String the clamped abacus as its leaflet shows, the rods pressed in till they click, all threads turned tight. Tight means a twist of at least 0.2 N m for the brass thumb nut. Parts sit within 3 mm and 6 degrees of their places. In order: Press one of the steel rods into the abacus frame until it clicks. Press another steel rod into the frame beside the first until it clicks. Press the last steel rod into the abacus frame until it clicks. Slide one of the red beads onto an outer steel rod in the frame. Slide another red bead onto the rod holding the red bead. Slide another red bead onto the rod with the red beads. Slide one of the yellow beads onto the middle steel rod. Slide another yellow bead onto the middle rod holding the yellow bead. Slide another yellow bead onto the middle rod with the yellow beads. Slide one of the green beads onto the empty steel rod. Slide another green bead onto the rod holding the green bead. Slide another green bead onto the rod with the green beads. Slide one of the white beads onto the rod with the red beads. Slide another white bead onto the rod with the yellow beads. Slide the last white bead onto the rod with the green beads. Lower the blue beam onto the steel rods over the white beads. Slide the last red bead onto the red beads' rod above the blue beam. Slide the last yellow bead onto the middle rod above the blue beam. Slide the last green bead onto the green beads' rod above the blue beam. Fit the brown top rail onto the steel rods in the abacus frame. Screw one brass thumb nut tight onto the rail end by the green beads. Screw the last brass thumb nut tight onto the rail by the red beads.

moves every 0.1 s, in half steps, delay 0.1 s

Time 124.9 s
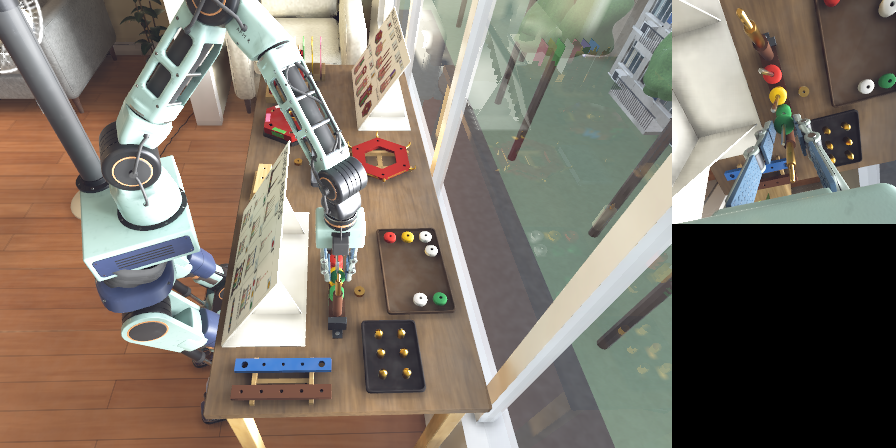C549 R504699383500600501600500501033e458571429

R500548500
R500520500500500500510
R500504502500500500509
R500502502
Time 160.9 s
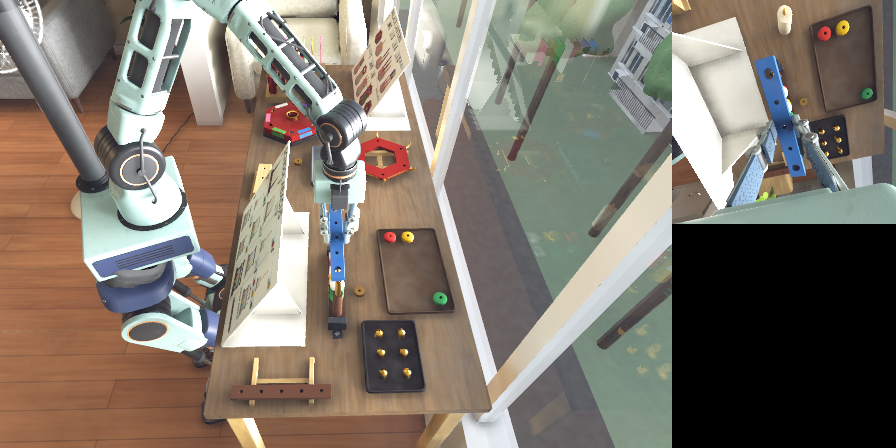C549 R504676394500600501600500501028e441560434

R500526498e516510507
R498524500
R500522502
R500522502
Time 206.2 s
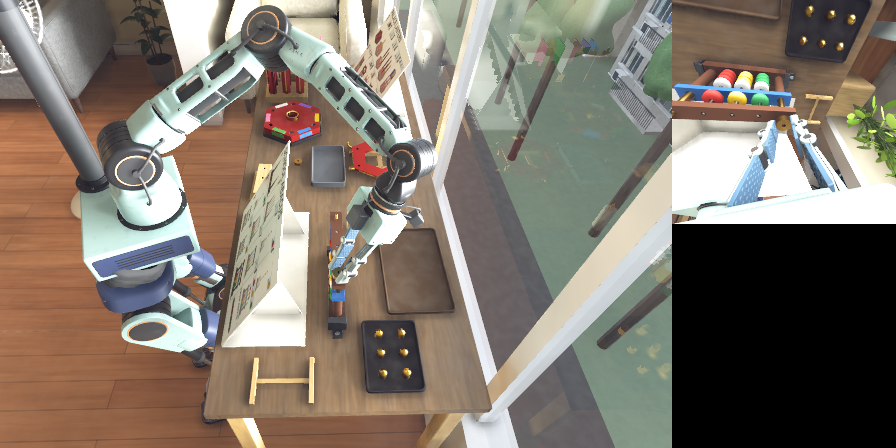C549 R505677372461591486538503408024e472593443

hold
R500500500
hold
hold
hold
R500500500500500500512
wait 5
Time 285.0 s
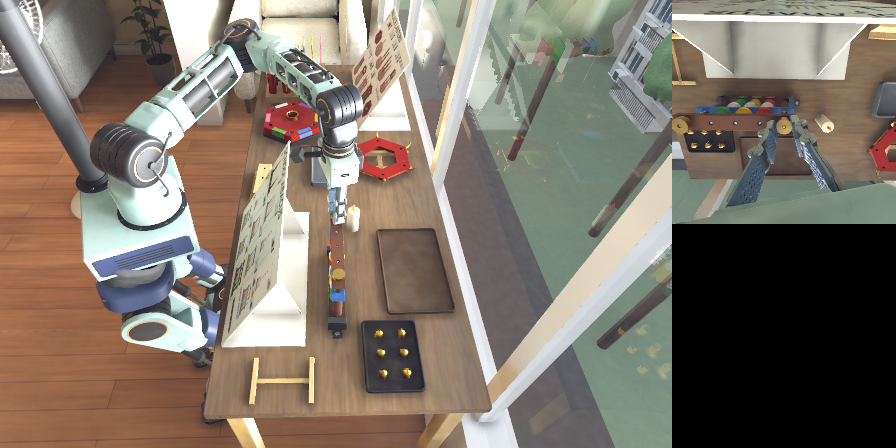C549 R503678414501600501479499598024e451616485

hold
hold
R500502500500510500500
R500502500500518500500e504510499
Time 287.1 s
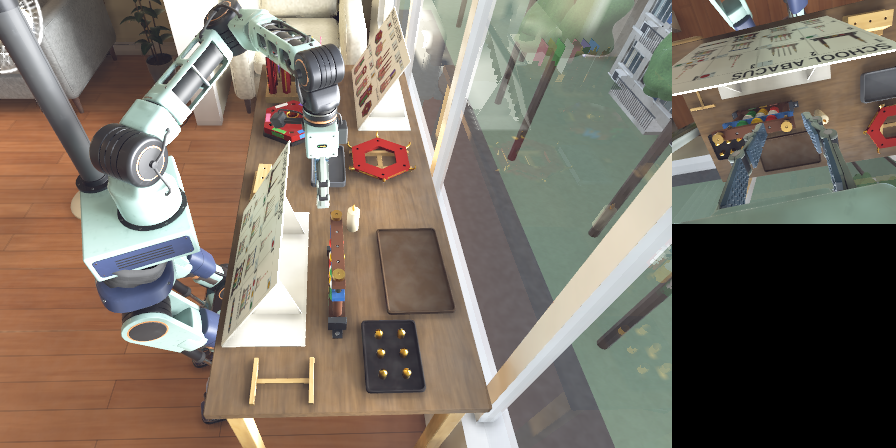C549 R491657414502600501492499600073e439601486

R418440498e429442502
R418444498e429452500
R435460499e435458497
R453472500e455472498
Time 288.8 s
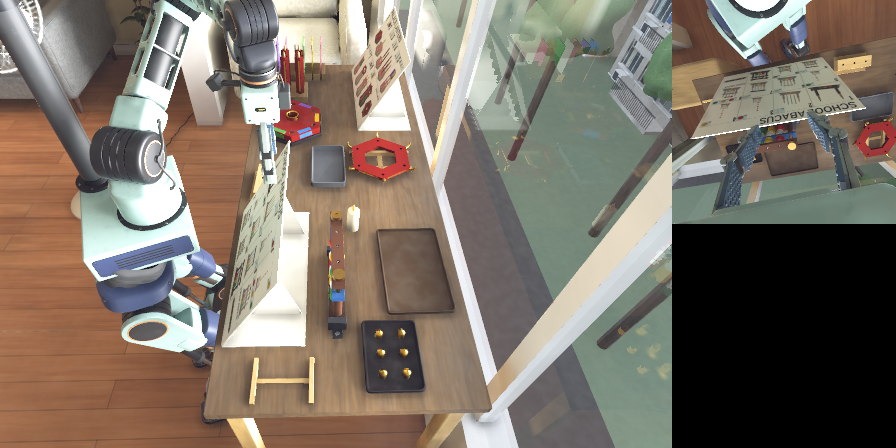C549 R468641414500600501492499600080e421588486

done
